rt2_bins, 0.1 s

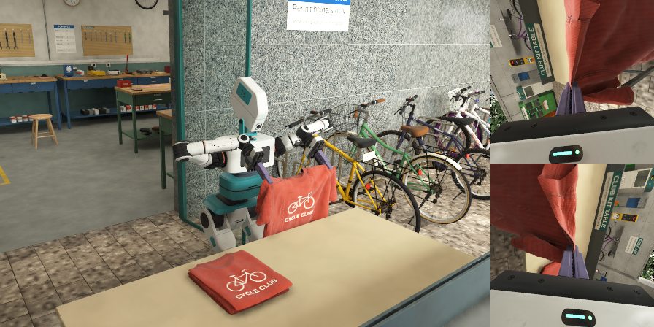R 515 -200 1064, 83 1 -56, 56 0 83, 3. L 511 202 1063, 82 1 -57, -57 0 -82, 3. Base. Camera 1958 -1398 1741, -77 56 -30, 59 81 2

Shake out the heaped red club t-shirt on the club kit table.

0 128 128 128 128 128 128 254 128 128 128 128 128 128 255 150 128 128
